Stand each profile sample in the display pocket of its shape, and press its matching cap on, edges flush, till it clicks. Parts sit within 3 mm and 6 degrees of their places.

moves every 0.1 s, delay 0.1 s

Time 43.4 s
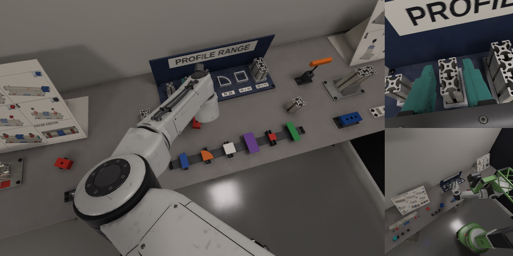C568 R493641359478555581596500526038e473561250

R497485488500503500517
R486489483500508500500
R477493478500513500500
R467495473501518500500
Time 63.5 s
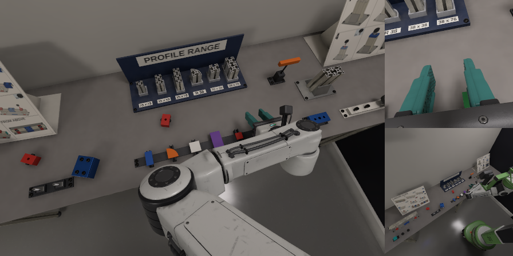C568 R556641317480556580597500525041e489583249

R522508466e513515493
R514505478e509510496
R507503489499500500500
R503502495
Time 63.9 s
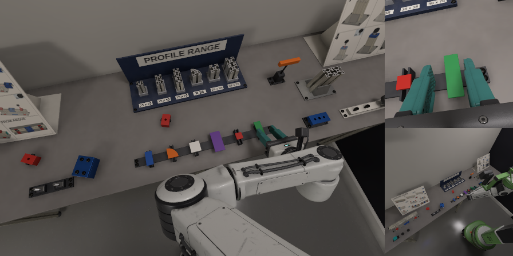C568 R563644306480557580597500525041e493588247

hold
hold
hold
R499506507
R497513514
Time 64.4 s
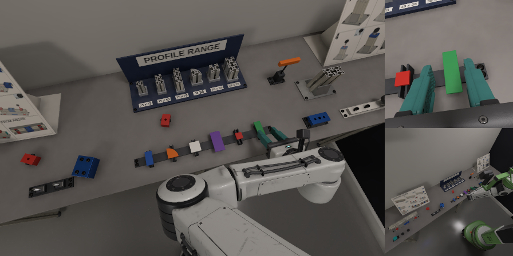C568 R562646308480557580597500525041e494588248

R496515515
R497512512500500500472
R499508507
hold
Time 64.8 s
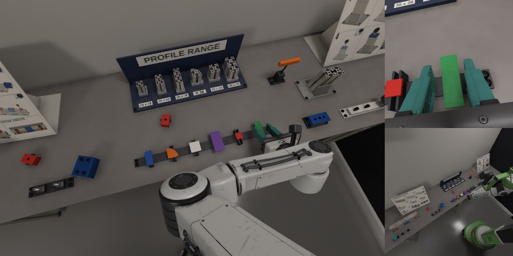C568 R561650312479557580597500525041e495588249

hold
hold
hold
hold
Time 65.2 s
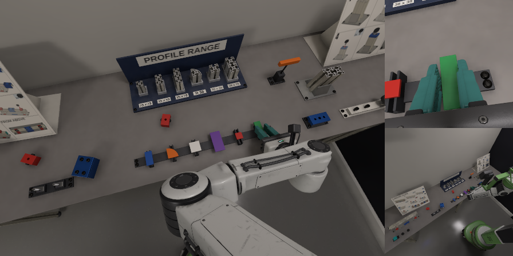C568 R561651312479557580597500525024e495589249

hold
hold
R500500500
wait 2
R500492500
R499484500
R492481504
R483483509e485488498
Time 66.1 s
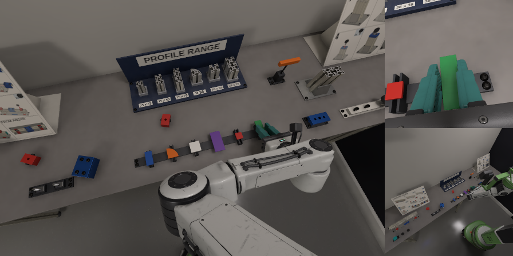C568 R560645313479557580597500525024e493586250

R469485517e476481496
R457487523
R448488528
R445489530
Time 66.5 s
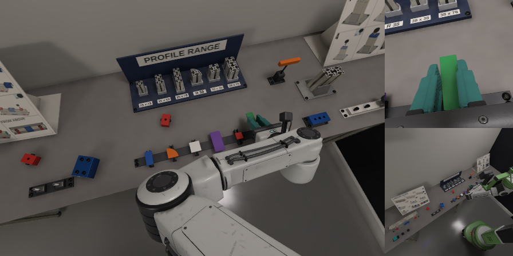C568 R544640321479557580597500525024e481576248

R443489531
R443489530e475467493
R443489530
R444490530
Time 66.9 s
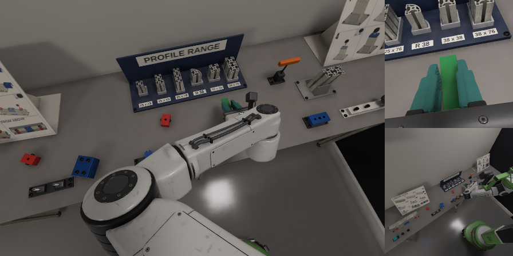C568 R520635334479557580597500525024e471561246

R444490531
R444492530
R446496529
R452500526
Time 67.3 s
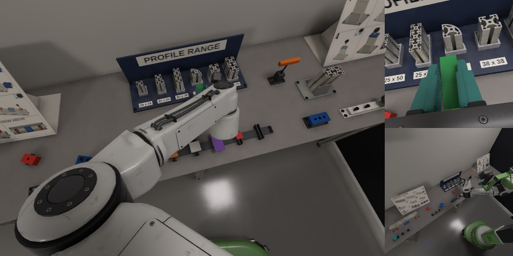C568 R496633347479557580597500525024e466549247

R465502519
R478503511
R489503505
R495501502
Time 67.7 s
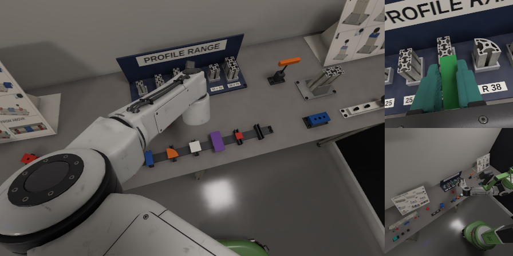C568 R485634353480557580597500525024e466546249

hold
hold
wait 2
R498500509
R495500520
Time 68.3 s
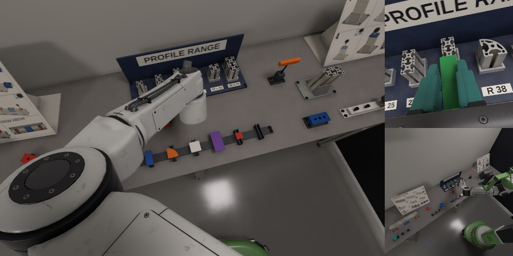C568 R485634353479557580597500525024e466546251

R493500528
R493500529
R495501523
R497504515
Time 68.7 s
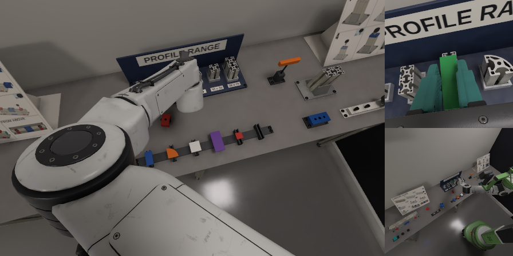C568 R482634366480557580597500525024e471545260

R498506507
R500508502
R500507500
R499506500
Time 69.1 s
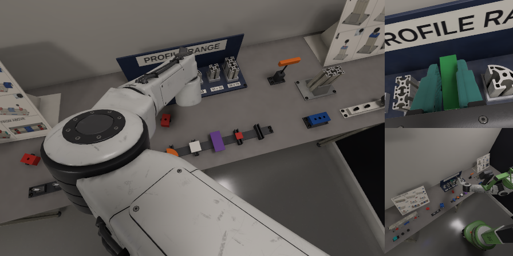C568 R481637367479557580597500525024e473548262

hold
hold
hold
R501503499
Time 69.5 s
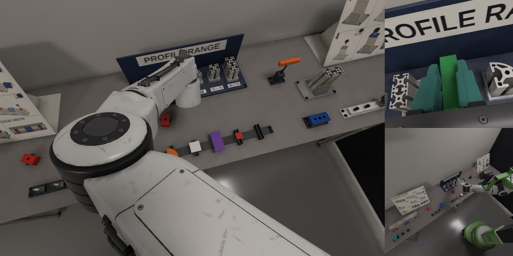C568 R481638367479557580597500525024e473548262

R501506499
R500507500
R500508500500500499500
R500508500
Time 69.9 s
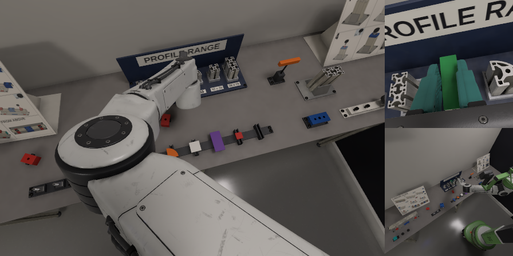C568 R481640368480556580597500525024e474550261

hold
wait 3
R500504500499500500516
R500501500
R500500500
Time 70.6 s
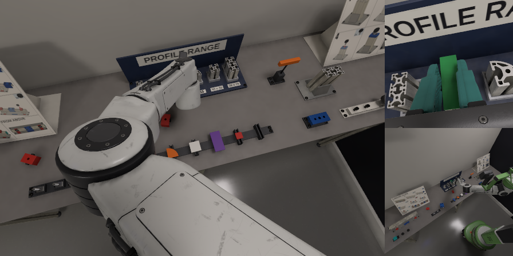C568 R481639367479556580597500525024e474550261

hold
hold
hold
hold
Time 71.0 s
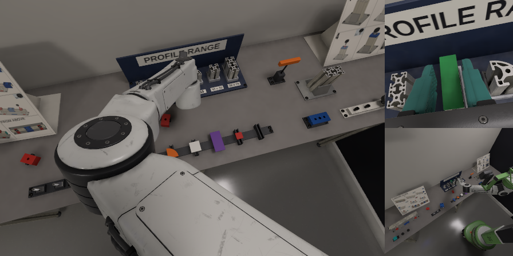C568 R481639367480557580597500525040e474550261

hold
hold
R501493496
R502486491
R500484485
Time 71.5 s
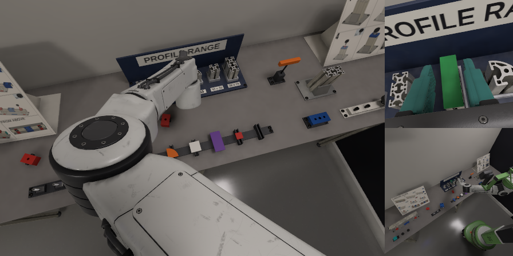C568 R482636365480557580597500525040e472547260

R499487479
R493494465
R488500452
R484505442e479507442
